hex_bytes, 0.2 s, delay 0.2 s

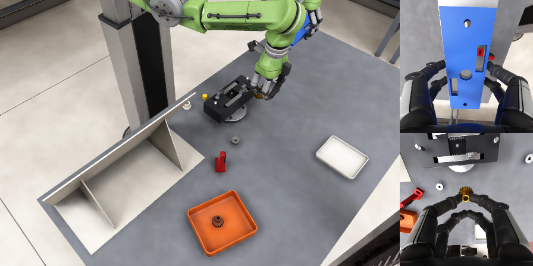R 200 663 657, 0 100 0, 74 0 68, 7, tips 18 -12 146, 18 11 146, -18 6 146, -18 -4 145. L 349 646 954, 0 100 0, -77 0 63, 69, tips 18 42 146, 18 -43 146, -18 -43 146, -18 42 146. Base. Camera 828, 0 80 60, 100 -1 0

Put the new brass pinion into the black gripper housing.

80F7F37F87F87FC800FFF80080080080080080080080080080080080080A8107F68008008009218008008008008008008008008008008008006BE75B787
